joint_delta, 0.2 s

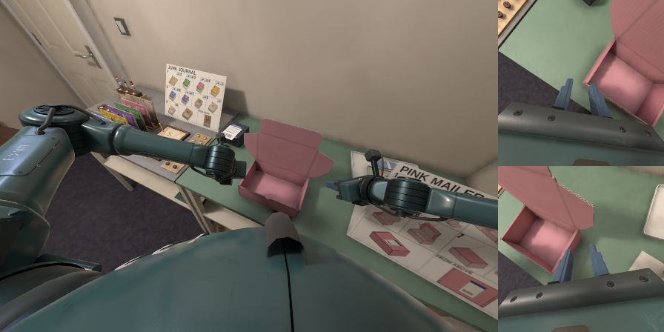R joints 81 68 -112 127 -152 42 65, 450 -215 181, 61 26 -74, 39 -92 0, 30. L joints 79 38 -105 120 -138 79 97, 442 128 168, 48 5 -87, 9 -100 -1, 30. Torso joints 504. Base. Head 9 50. Camera 105 12 628, 64 10 -76, 16 -99 0

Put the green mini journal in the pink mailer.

R500500500500500500500500 L500499500500501501500500 B489466547
